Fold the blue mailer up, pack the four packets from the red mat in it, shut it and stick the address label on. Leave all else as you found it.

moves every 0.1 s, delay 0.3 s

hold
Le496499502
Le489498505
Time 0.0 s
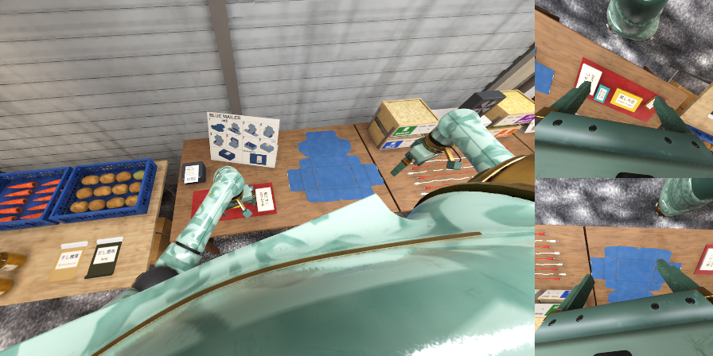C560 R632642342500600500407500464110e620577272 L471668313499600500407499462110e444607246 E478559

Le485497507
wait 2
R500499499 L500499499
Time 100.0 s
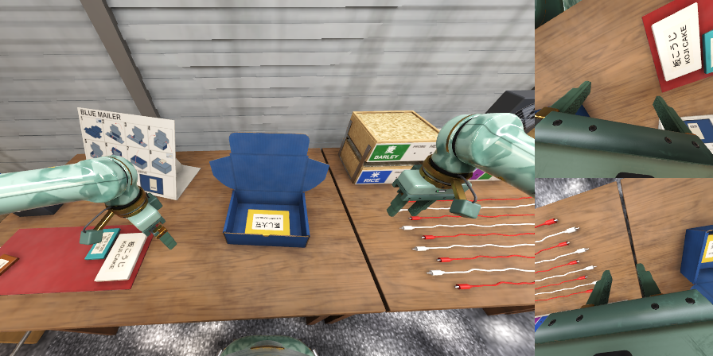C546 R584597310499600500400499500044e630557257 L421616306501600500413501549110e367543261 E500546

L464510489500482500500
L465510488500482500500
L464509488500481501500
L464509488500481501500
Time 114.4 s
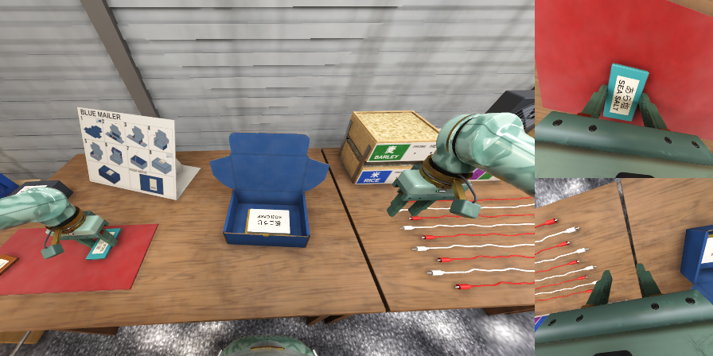C546 R584597310499600500400499500044e630557258 L368641311500600500400500493055e364547250 E500546

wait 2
L501473500
L503447500
L515439502500501500500
L529448504
L545466507500501500500
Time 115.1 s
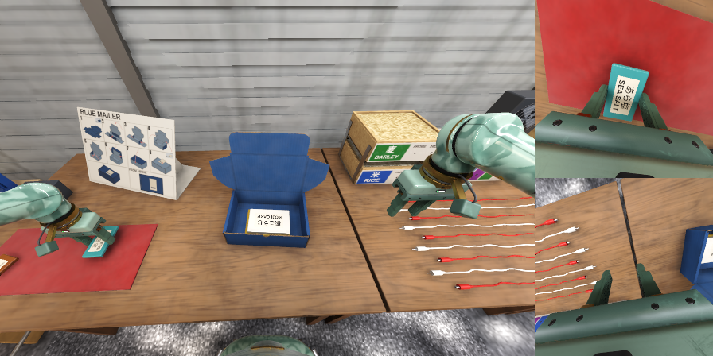C546 R584597310500600500400500500044e630557257 L369630311500600500400500493055e362545245 E500546

L557484508500502499500
L563494508499503499500
L565498508e511497536
L565500508500502500500e514497539
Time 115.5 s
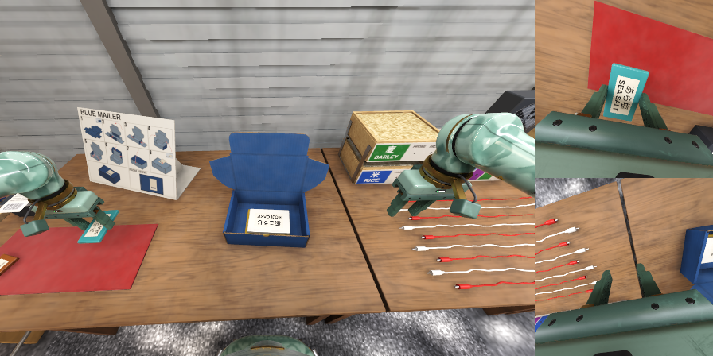C546 R584597310500600500400500500044e630557258 L386615314500600501400500495055e363543247 E500546

L564499509500502500500e518497542
L563499508500502499500e523498544
L564499509500502499500
L563499509500503499500
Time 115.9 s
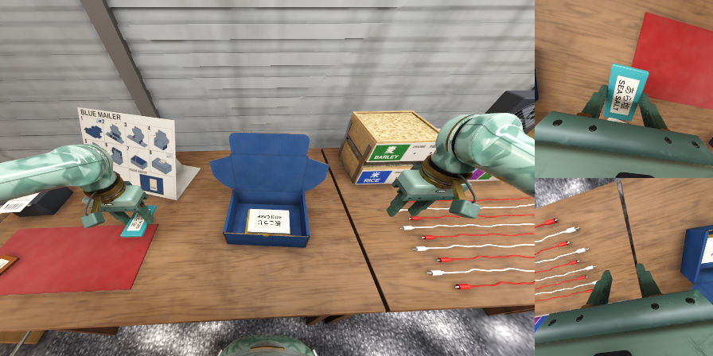C546 R584597310500600500400500500044e630557258 L414615318499600500400499498055e369542264 E500546

L563499508
L563499508501502500500
L564499508501502500500
L564499509500502499500
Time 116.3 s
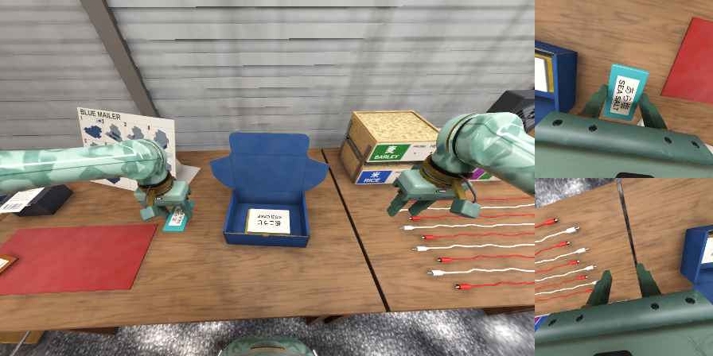C546 R584597310500600500400500500044e630557257 L441615321500600500400500501055e383541284 E500546

L564499509500502499500
L563499509
L564499509
L564499509
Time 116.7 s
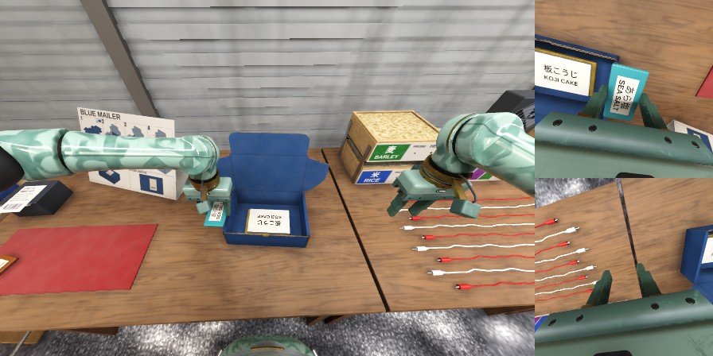C546 R584597310500600500400500500044e630557257 L469615325499600500400499504055e404541299 E500546

L559499509
L537499506
hold
hold
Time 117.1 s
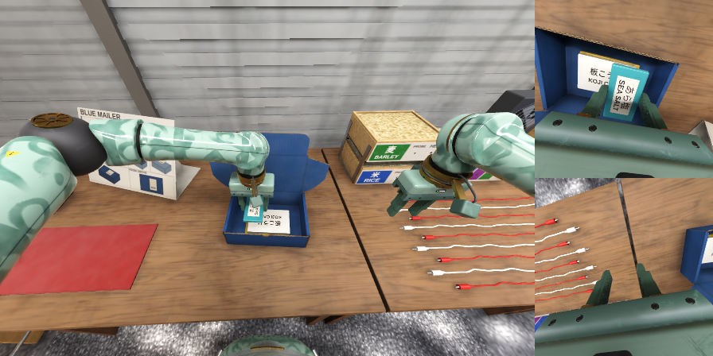C546 R584597310500600500400500500044e630557257 L495614329499600500400499505055e429542306 E500546

L498500500
hold
hold
L500513502
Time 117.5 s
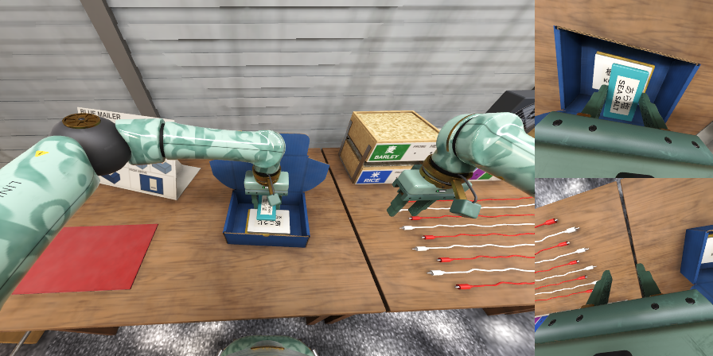C546 R584597310500600500400500500044e630557257 L499615329500600500400500505055e432542307 E500546

L500527503
L500534502
L500533500
L500526499
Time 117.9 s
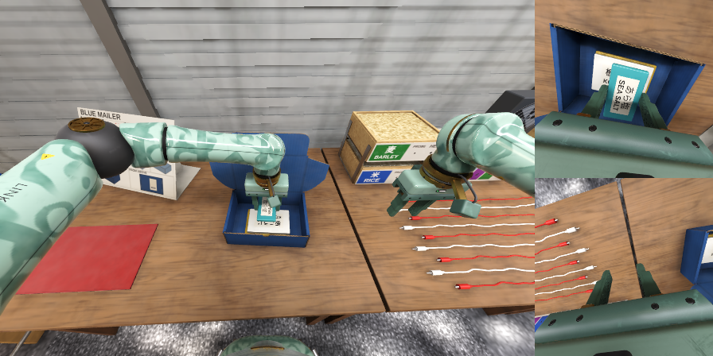C546 R584597310499600500400499500044e630557258 L499620330500600500400500505055e433546307 E500546

L500519499
L499513500
L500508500
L500504499
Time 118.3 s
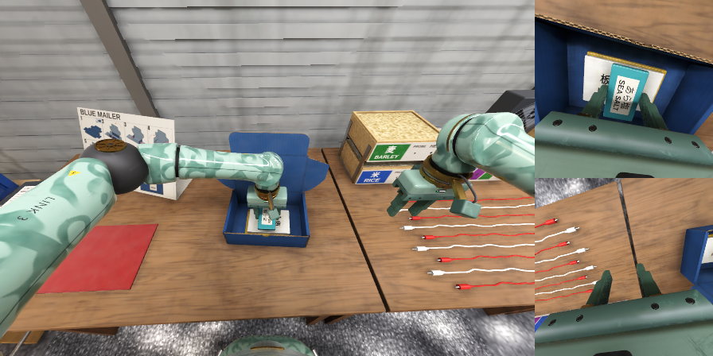C546 R584597310499600500400499500044e630557257 L499632330500600500400500505055e435554306 E500546

L500501499500500500515
hold
hold
L500500500
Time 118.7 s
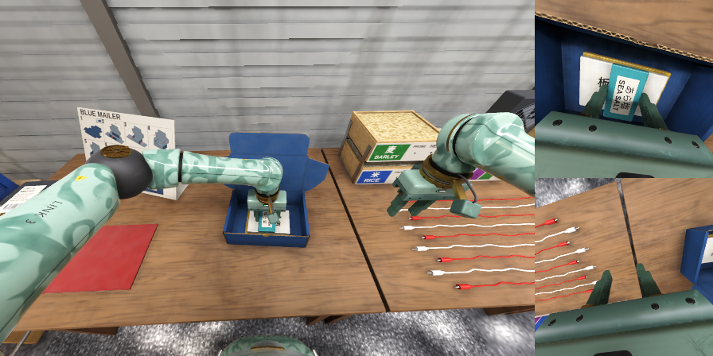C546 R584597310499600500400499500044e630557258 L499635330500600500400500505067e435556306 E500546

hold
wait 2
L499474498
L498450496
L489443492
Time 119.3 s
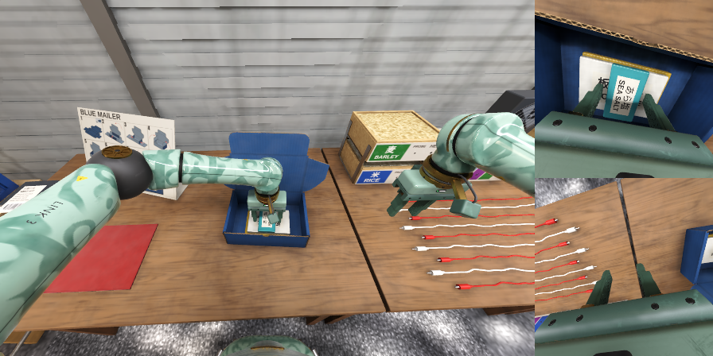C546 R584597310499600500400499500044e630557257 L499635330500600500400500505070e435556305 E500546

L478452487
L462471481
L450488476
L444497473
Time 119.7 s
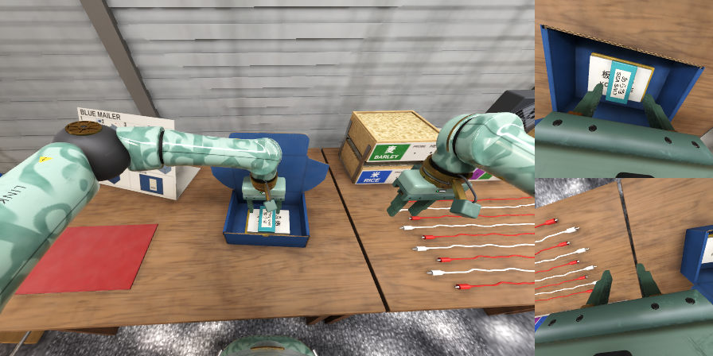C546 R584597310499600500400499500044e630557258 L494614327500600501400500505070e427542306 E500546

L443499472
L443499473
L443500473
L444500473499499501500
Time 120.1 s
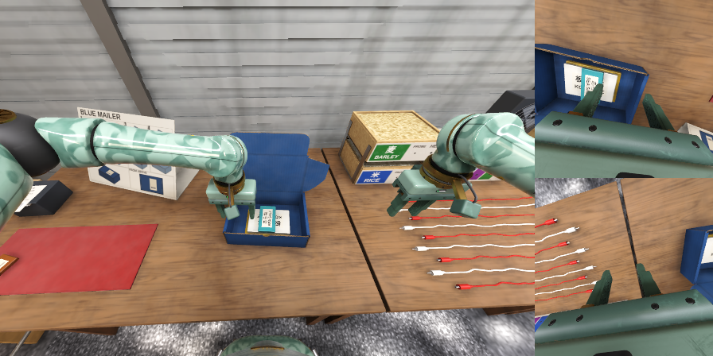C546 R584597310499600500400499500044e630557257 L472611317501600501400501505070e404538299 E500546

L443500472
L444499473500498500500
L444500473
L444500473499498501500
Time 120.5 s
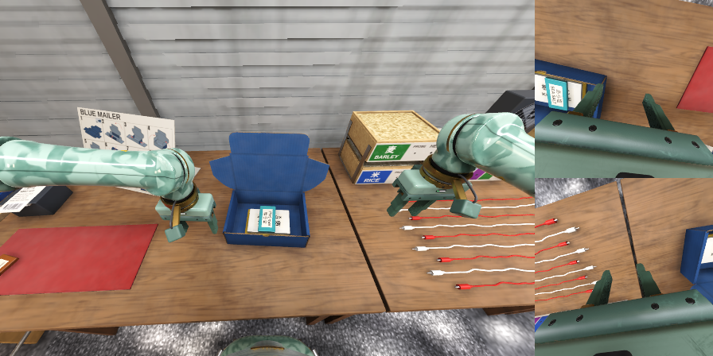C546 R584597310499600500400499500044e630557257 L448611306500600501400500504070e382538283 E500546

L443500473499498501503
L443500475
L442500477500499501500
L444501474500498501500
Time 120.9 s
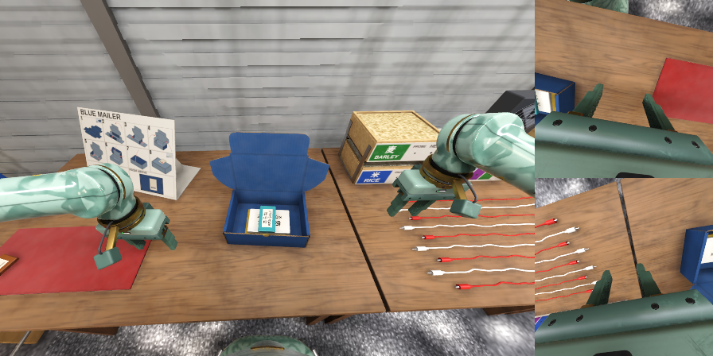C546 R584597310499600500400499500044e630557257 L425611295501600501400501501073e365541256 E500546

L445503470
L446504470500498501500e504508433
L445505471e510509439
L445506472499498500500e513509447
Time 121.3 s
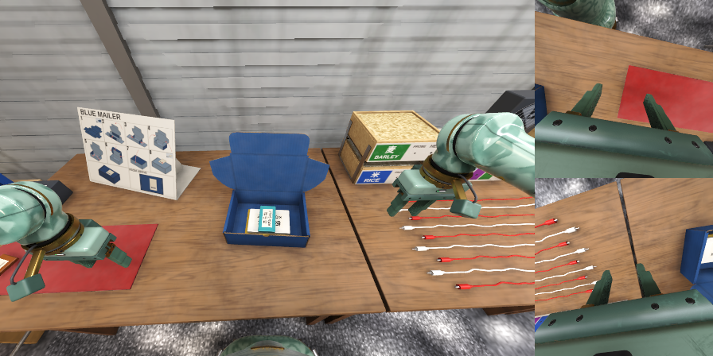C546 R584597310499600500400499500044e630557257 L401612284501600501400501499073e361544225 E500546

L445506472499498500500e514506455
L444506472500498501500e515506463
L444507472500498501503e514507470
L444507473500498501500e513510475
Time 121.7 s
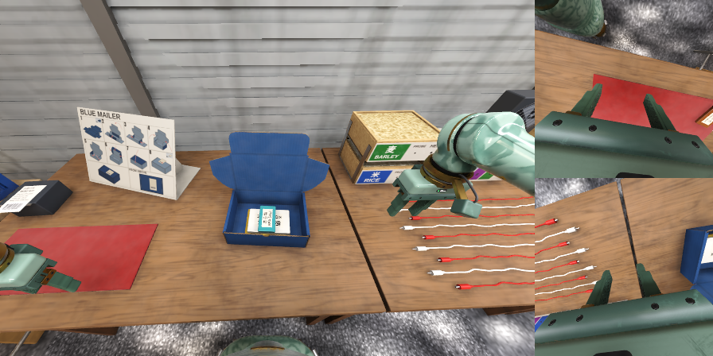C546 R584597310499600500400499500044e630557257 L378614272501600500400501496073e366547202 E500546

L443506473500498501500e510508483
L444505472e507507489
L444505472500498501500e504507494
L443506472e502508500
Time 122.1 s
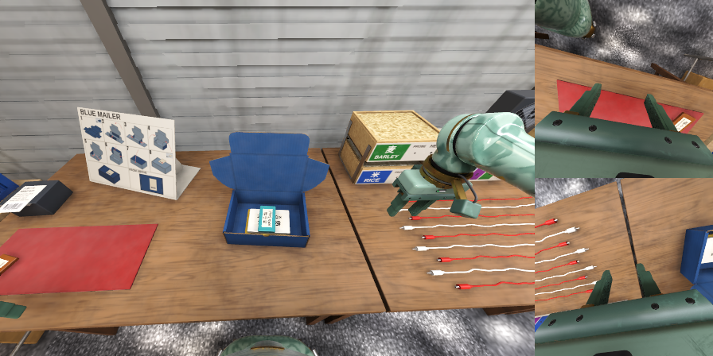C546 R584597310499600500400499500044e630557257 L354617260501600500400501493076e371550191 E500546

L447506474500498501500e500508503
L467503483
hold
hold
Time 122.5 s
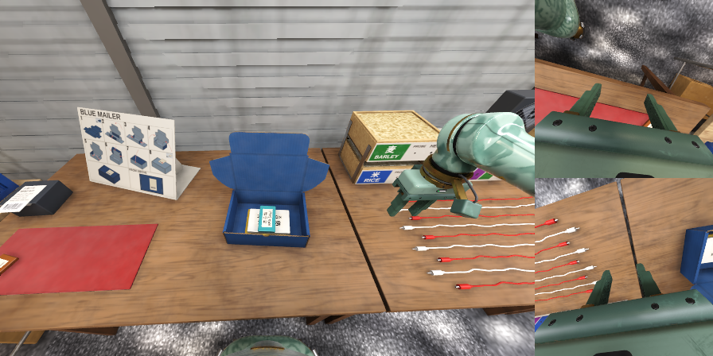C546 R584597310499600500400499500044e630557257 L331620249501600501400501491076e372554190 E500546

hold
L499500500
B499504496
B497512488
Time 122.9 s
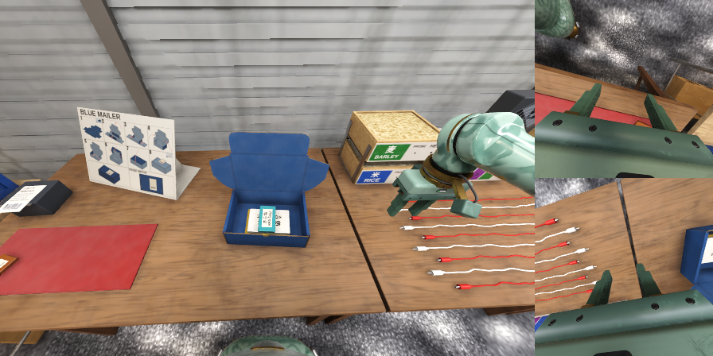C546 R584597310499600500400499500044e630557257 L328620248501600500400501490076e371554191 E500546

B494520479
B492528472
B490534467
B489539461
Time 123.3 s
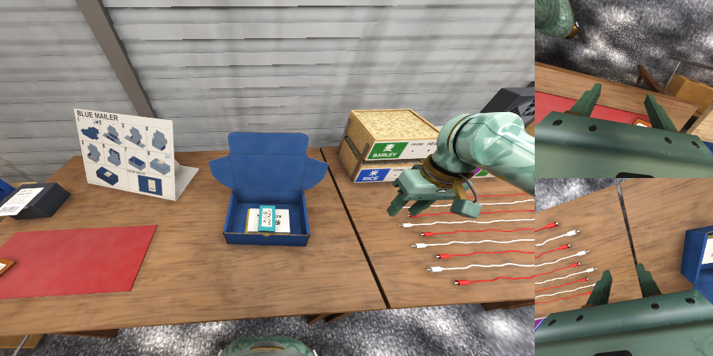C546 R583597310499600500400499500044e630557257 L328619248500600500400500490076e371554191 E500546

B489541458
B489542458
B489542458
B490540460
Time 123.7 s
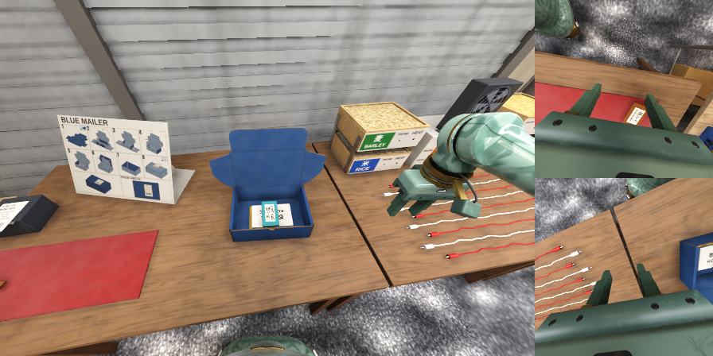C546 R584597310499600500400499500044e630557258 L328620248500600500400500490076e371554191 E500546

B491535465
B492529471
B493522478
B496514486
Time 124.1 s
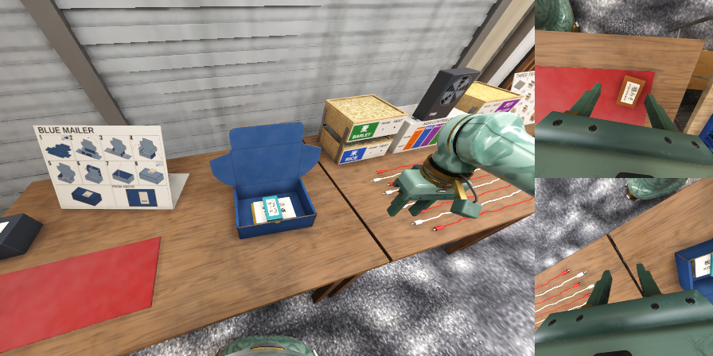C546 R584597310500600500400500500044e631557258 L328620248501600500400501490076e372554191 E500546

B498506494
hold
hold
hold
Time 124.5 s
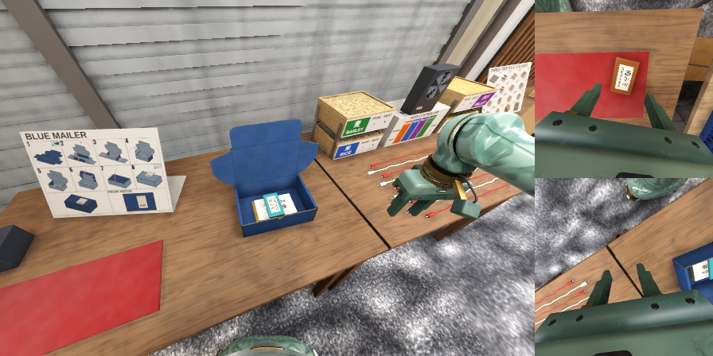C546 R584597310500600500400500500044e631557258 L328620248501600500400501490076e372554191 E500546

hold
hold
hold
L501513498500500500497
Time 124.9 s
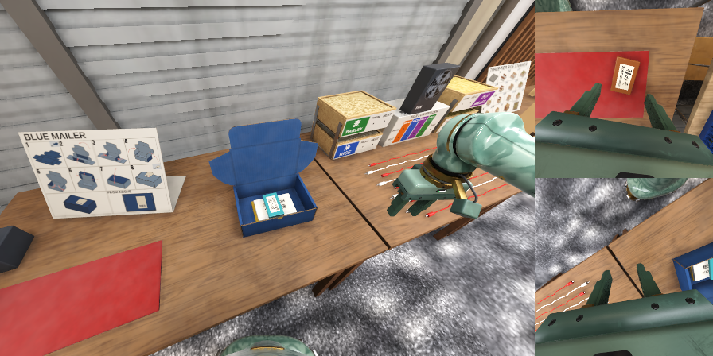C546 R584597310500600500400500500044e630557258 L328620248500600500400500490076e372554191 E500546

L502528497
L502534497500500500497e502516503
L502532497500500501500
L501528498
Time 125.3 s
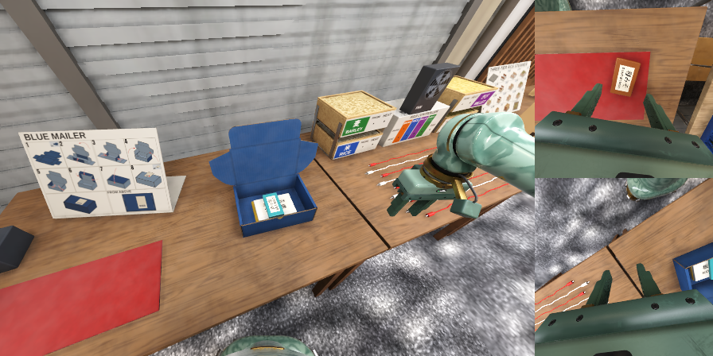C546 R584597310499600500400499500044e630557258 L328626247501600500400501490073e371555191 E500546

L500522499
L500514499
L500507500
hold
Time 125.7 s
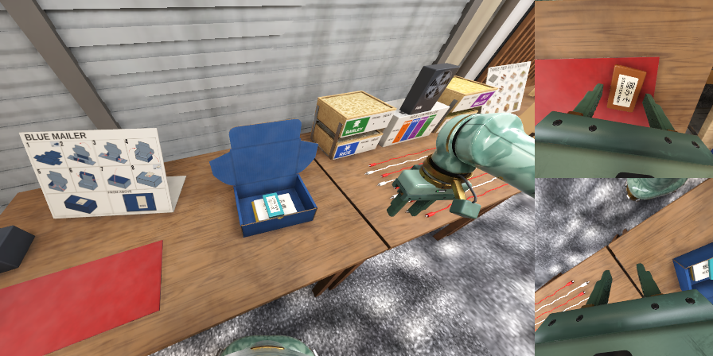C546 R584597310499600500400499500044e630557258 L329638247500600500400500490070e372561193 E500546

L500500500
L500500499500500500483
hold
L500500500
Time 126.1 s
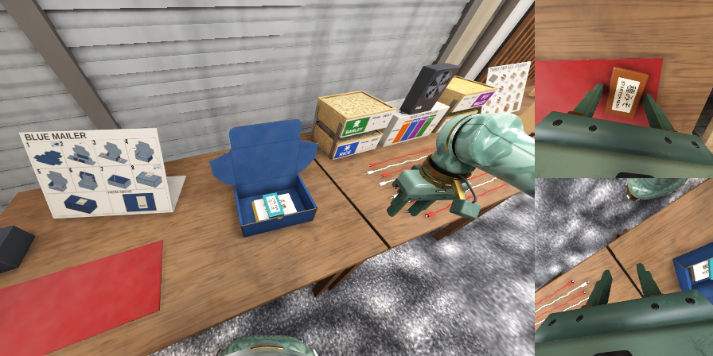C546 R584597310499600500400499500044e630557258 L329640247500600500400500490070e372562193 E500546

L500500500500500500497
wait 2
L501474500e500490494
L503448501e501480488
L514441507e500476489
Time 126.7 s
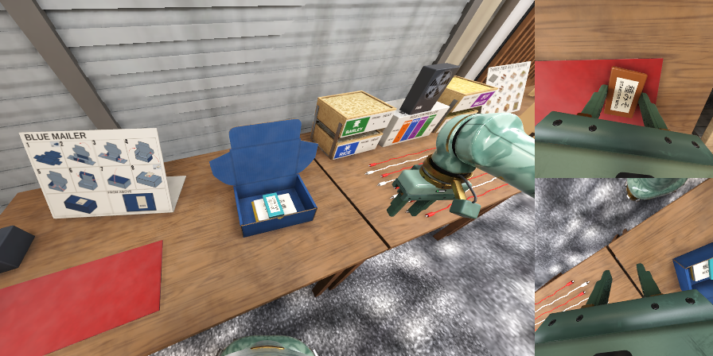C546 R584597310499600500400499500044e630557258 L329640246500600500400500490055e372562193 E500546

L526448514e499478492
L540467522e499482498
L551484528500499499500e496487504
L557495531500498499500e494491508
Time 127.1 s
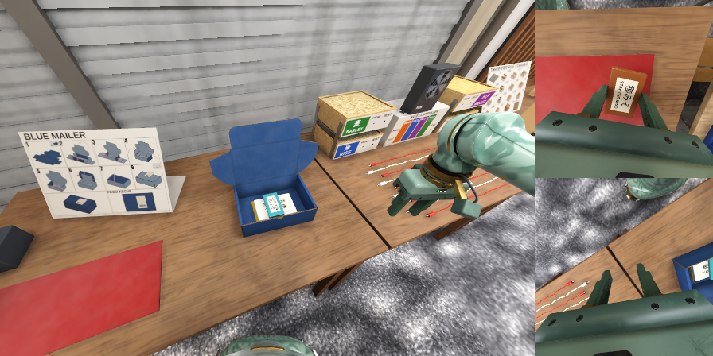C546 R584597310500600500400500500044e630557258 L333621248499600500400499490055e373552189 E500546

L558498532500498499500e490491516
L558500531500498498500e488493521
L558500531500498499500e486495528
L558500532500498499500e484494535
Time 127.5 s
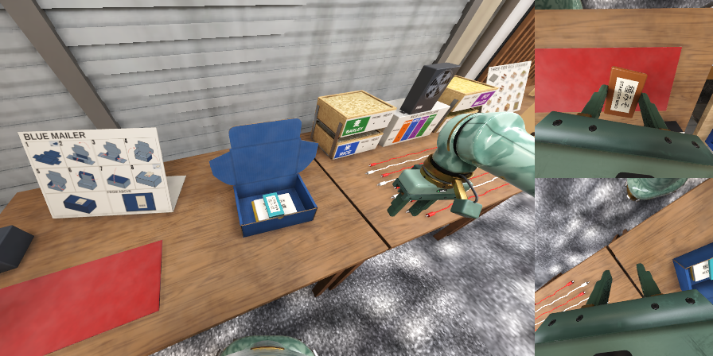C546 R584597310500600500400500500044e630557257 L354614260499600500401499488055e370548192 E500546

L558499532500498499500e484493544
L558499531500498499500e485494552
L558500531500498499500e489496558
L558499531500498499500
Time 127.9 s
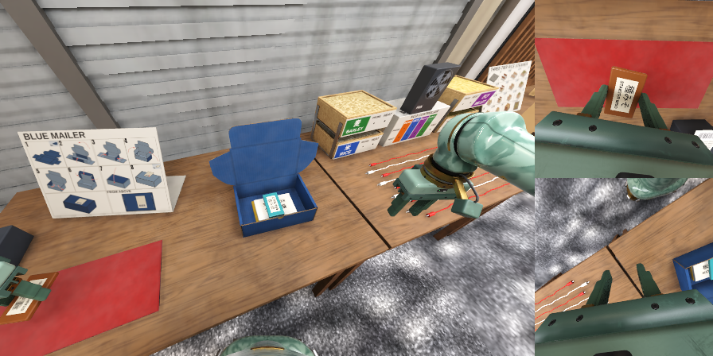C546 R584597310500600500400500500044e630557257 L378615274499600500401499485055e364545207 E500546

L557499530500498499500
L557500531500498499500
L558500532501498500500
L558499531501498500500e522493574
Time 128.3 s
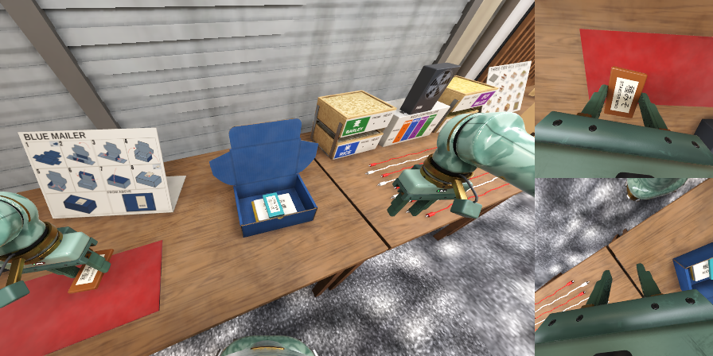C546 R584597310500600500400500500044e630557257 L402614287499600499402499482055e361543234 E500546

L558499531500498499500e530493571
L557499531500497499500
L557499531
L558499531501498499500
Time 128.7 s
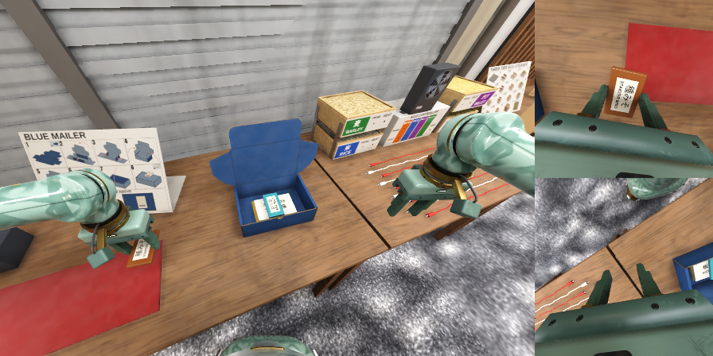C546 R584597309500600500400500500044e630557257 L426614300499600500402499480055e370540266 E500546

L558499531501498499500
L558499531501498500500
L558499532501498500500
L557499532
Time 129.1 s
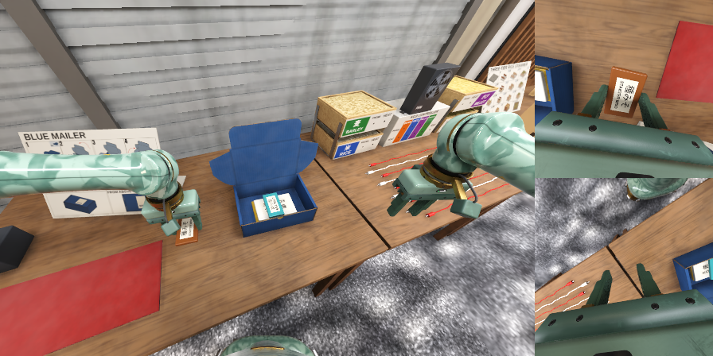C546 R584597310500600500400500500044e630557257 L450614314500600499403500476055e389540289 E500546

L558499532
L557499531
L557499531
L558499532
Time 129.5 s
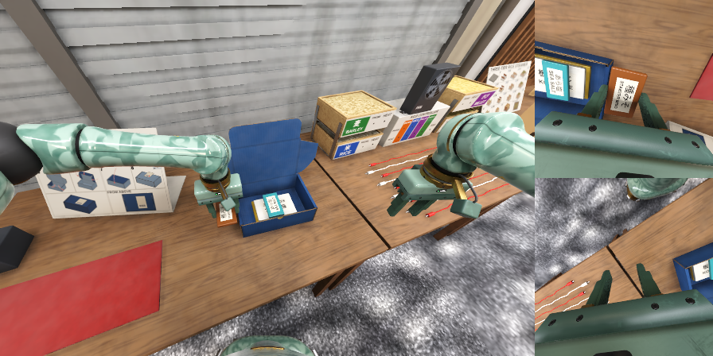C546 R584597310500600500400500500044e630557257 L474614327499600499403499474055e413540303 E500546

L554499529
L534499517
L513499506
L501499501
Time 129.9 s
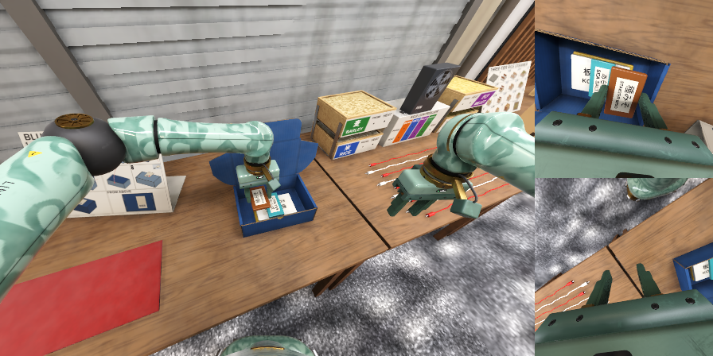C546 R584597310500600500400500500044e630557257 L498614340499600499403499474055e440544307 E500546

hold
L500501500
L500511501
L499522502
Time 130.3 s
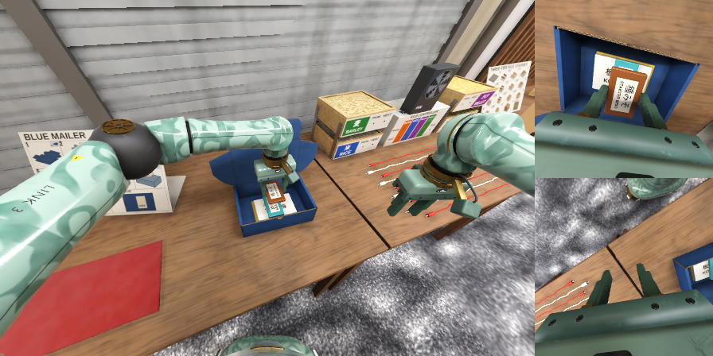C546 R584597310500600500400500500044e630557257 L504614343500600500403500474055e444545307 E500546

L499527502
L500527501
L500523499
L500518499
